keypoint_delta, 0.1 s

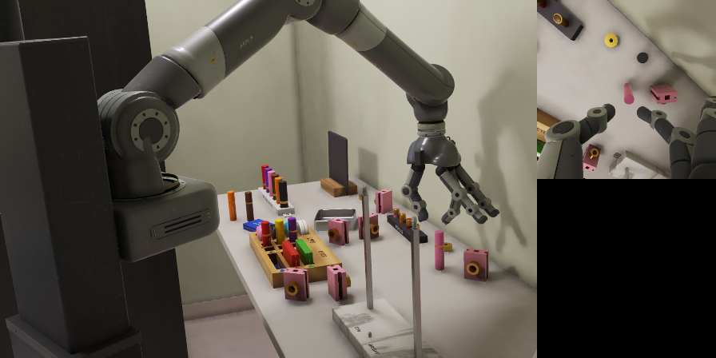R 336 459 1399, 1 100 -5, 74 -4 -67, 34, tips 0 -30 176, 30 121 161, 0 27 178, -30 122 159. Base. Camera 593, -2 24 97, 100 8 0

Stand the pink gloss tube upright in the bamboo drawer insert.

R504513496502500509509500504t500500500i500505496m500501500r500503496 B500500500
